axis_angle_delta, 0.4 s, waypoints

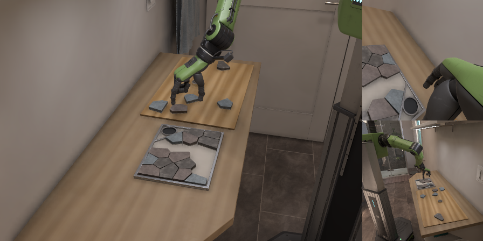R 323 -404 134, 2 1 -100, 95 -31 2, 51, tips 15 1 124, 15 92 126, 6 43 74, -10 40 66. Base. Camera 959 481 732, -48 -70 -53, -82 57 1

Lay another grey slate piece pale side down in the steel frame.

position: -0.7 -1.8 -1.0; rotation: -0.01 0.13 -0.99 3.8; gripper: 4.8; thumb: 0.0 0.3 0.0; index: 0.0 -0.3 0.0; middle: 0.0 0.0 0.0; ring: 0.0 0.0 0.0
base: 0.0 0.0 0.1
